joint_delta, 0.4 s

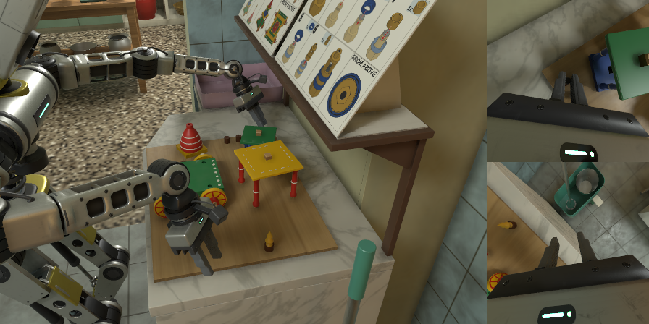R joints 120 65 -124 105 -98 71 65, 486 -363 146, 31 -14 -94, -42 -91 0, 36. L joints 85 29 -101 28 -54 55 -51, 694 301 75, 44 -36 -82, -63 -78 0, 12. Torso joints 390. Base. Camera 491 -916 775, 9 81 -58, 99 -12 -1

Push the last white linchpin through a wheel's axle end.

R501500500500501501500500 L636601429777461485621488 T499
